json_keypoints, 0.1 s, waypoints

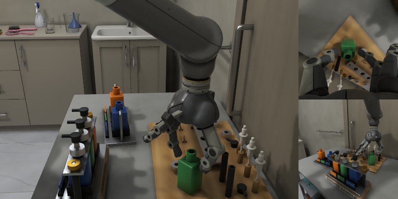R 709 82 103, -1 0 -100, -83 56 0, 60, tips 0 -43 176, 30 121 160, 0 41 178, -30 124 157. Camera 748 -539 537, -20 89 -42, 98 22 0
{"arm": {"points": [709.8, 82.4, 223.1, 742.6, 59.7, 103.0, 675.9, 104.5, 103.3], "thumb": [0.0, -43.0, 175.7], "index": [30.3, 120.8, 160.4], "middle": [0.0, 40.6, 177.7], "ring": [-30.3, 124.5, 157.0]}}

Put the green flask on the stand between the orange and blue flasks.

{"arm": {"points": [710.2, 82.3, 210.0, 737.9, 63.5, 90.0, 682.2, 100.8, 90.0], "thumb": [0.0, -35.2, 175.8], "index": [30.3, 125.7, 155.7], "middle": [0.0, 35.1, 177.7], "ring": [-30.3, 124.5, 156.9]}}
